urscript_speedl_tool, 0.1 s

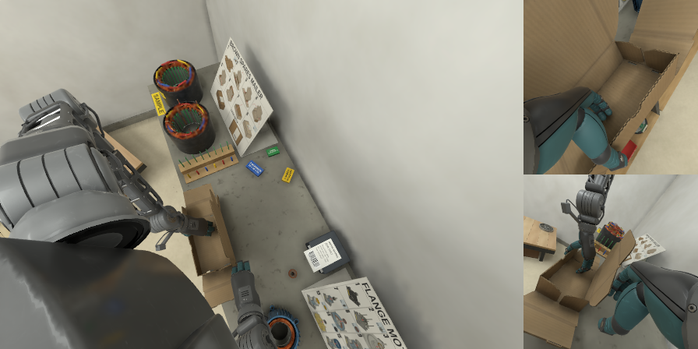R -64 772 -53, -5 99 16, -25 -17 95, 42, tips 15 19 125, 20 75 126, 4 76 125, -12 76 122. L -257 903 105, -26 96 0, -96 -26 0, 71, tips 15 -4 124, 21 -91 125, 4 -89 125, -12 -86 122. Base. Head 55 69. Camera 931, 0 93 36, 100 0 0

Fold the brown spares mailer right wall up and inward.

speedl(in_tool([-0.003, -0.042, -0.006, 0.00, 0.00, 0.00]), a=5) # right
rq_move(143) # right
set_thumb([0.000, 0.000, 0.000]) # right
set_index([0.000, 0.000, 0.000]) # right
set_middle([0.000, 0.000, 0.000]) # right
set_ring([0.000, 0.000, 0.000]) # right
speedl(in_tool([0.000, 0.000, 0.000, 0.00, 0.00, 0.00]), a=5) # left
rq_move(67) # left
set_thumb([0.000, 0.000, 0.000]) # left
set_index([0.000, 0.000, 0.000]) # left
set_middle([0.000, 0.000, 0.000]) # left
set_ring([0.000, 0.000, 0.000]) # left
set_base([0.000, 0.000, 0.00])
set_head([0.00, 0.00])
